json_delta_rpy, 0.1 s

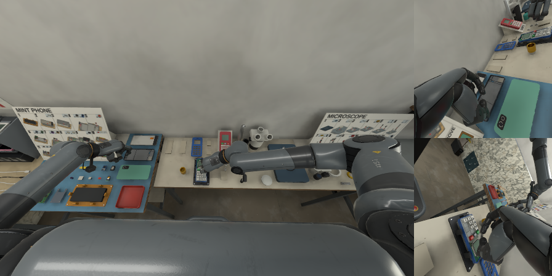R 401 6 79, 32 22 -92, -42 90 7, 0, tips 17 33 108, 25 56 109, 6 44 68, -13 41 61. L 424 418 139, 1 -1 -100, -82 57 -1, 2, tips 18 -33 108, 25 -60 109, 6 -44 75, -13 -40 67. Base. Camera 122 2 757, 56 1 -83, 2 -100 0

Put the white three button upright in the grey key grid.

{"right": {"position": {"x": -1.1, "y": 2.7, "z": 0.5}, "rotation": {"roll": 0.3, "pitch": 0.3, "yaw": -5.1}}, "left": {"grip": 0.03}}
